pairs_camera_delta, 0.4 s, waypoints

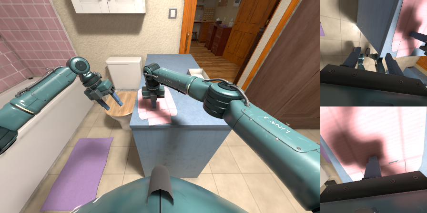R -34 -3 625, 0 72 70, 100 -6 5, 0. L -227 -5 538, 37 69 62, 93 -27 -24, 66. Base. Head 0 42. Camera 1289, 0 -74 -67

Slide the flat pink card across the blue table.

R: position x=-46 y=+41 z=-37 rotation rx=-1.0 ry=-0.1 rz=+0.0 | L: position x=+0 y=+0 z=+0 rotation rx=+0.7 ry=+0.0 rz=-0.4 grip=-1 | base forward=+0 left=+1 turn_left=+0.0
